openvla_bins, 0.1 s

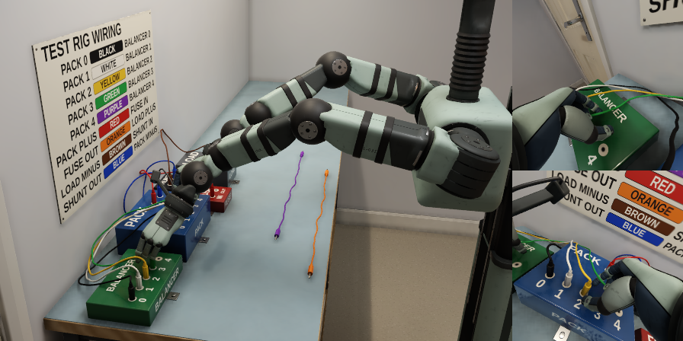R -173 72 1276, -14 99 -3, -96 -13 23, 13, tips 13 21 104, 12 57 106, 6 36 59, -8 34 54. L -242 179 1121, -43 77 47, 29 -38 88, 13, tips 12 -22 105, 13 -58 105, 5 -36 60, -9 -34 55. Base. Camera 678, 1 -92 -40

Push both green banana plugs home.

128 129 128 128 128 128 40 128 128 128 128 128 128 127 128 129 128 128 129 128 129 128 128 128 128 41 128 128 128 128 128 128 128 128 128 128 128 129 128 128 128
